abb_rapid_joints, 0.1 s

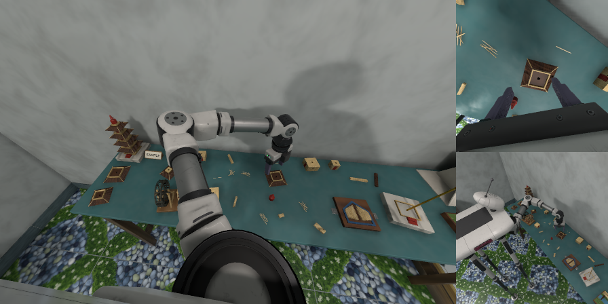R joints -37 98 99 109 82 78 67, 685 -144 85, -4 -4 -100, 68 -74 0, 78. Torso joints 628. Base. Camera 249 10 638, 67 9 -74, 13 -99 0
MoveAbsJ [-37.3,98.0,98.8,109.2,81.9,77.6,67.2], vmax, fine, tool0;
g_MoveTo 77.9;
Set_torso [627.9];
Set_base [0.0,0.0,0.0];

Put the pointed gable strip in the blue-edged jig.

MoveAbsJ [-43.9,98.8,99.5,107.9,81.5,76.2,55.7], vmax, fine, tool0;
